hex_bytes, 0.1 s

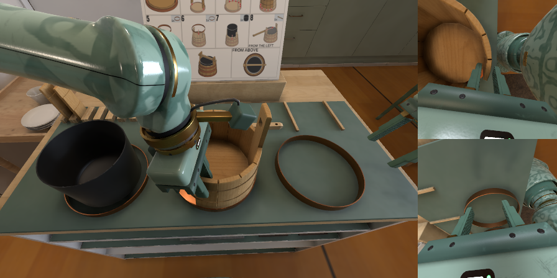R 385 309 219, -33 94 -1, 4 0 -100, 60. L -9 288 130, 26 96 -9, -20 -4 -98, 24. Base. Camera 412, 0 78 62, 100 0 0

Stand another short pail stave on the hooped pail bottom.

80080080080080080074A80D7FF7D2800800800C64800800800
